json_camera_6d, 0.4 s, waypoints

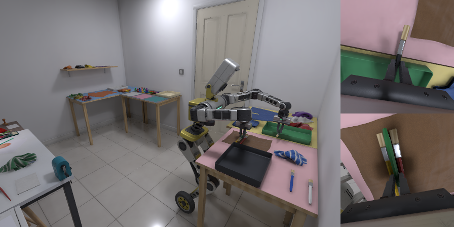R 573 179 1324, 2 94 34, 76 21 -62, 13. L 874 140 1327, 2 94 34, -76 -21 62, 12. Base. Camera 1429, -2 -94 -34
{"right": {"position": [0.573, 0.179, 1.324], "rotation": [0.651, -0.268, 0.710, 0.759, 0.209, -0.617], "gripper": 0.013}, "left": {"position": [0.874, 0.140, 1.327], "rotation": [-0.650, 0.268, -0.711, -0.760, -0.208, 0.616], "gripper": 0.012}, "base": [0.000, 0.000, 0.000]}

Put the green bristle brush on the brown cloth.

{"right": {"position": [0.574, 0.187, 1.328], "rotation": [0.651, -0.270, 0.710, 0.759, 0.209, -0.616], "gripper": 0.010}, "left": {"position": [0.872, 0.139, 1.332], "rotation": [-0.650, 0.268, -0.712, -0.760, -0.209, 0.615], "gripper": 0.010}, "base": [0.000, 0.000, 0.000]}
